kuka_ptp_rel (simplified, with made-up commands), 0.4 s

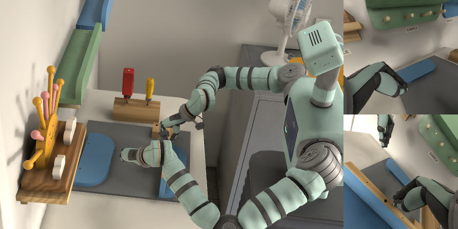R joints 65 39 -54 116 79 -121 117, 477 -66 141, 1 0 -100, 100 0 1, 0, tips 13 30 105, 20 42 105, 6 44 105. L joints 53 39 -32 94 75 -74 77, 584 83 160, -3 -57 -82, -100 4 0, 0, tips 12 -31 104, 16 -40 105, 5 -37 57. Torso joints 283. Base. Camera 482 1256 1174, 0 -82 -57, -99 -7 11

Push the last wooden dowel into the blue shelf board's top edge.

R: PTP_REL {A1 0.31, A2 -2.33, A3 -0.28, A4 -0.62, A5 0.20, A6 -2.09, A7 1.83}
R: GRIP(0.2)
L: PTP_REL {A1 0.08, A2 0.07, A3 0.04, A4 0.07, A5 0.10, A6 -0.09, A7 0.08}
L: SET_thumb({thumb_x 0.1, thumb_y 1.1, thumb_z -0.1})
SET_torso({t1 -0.8})
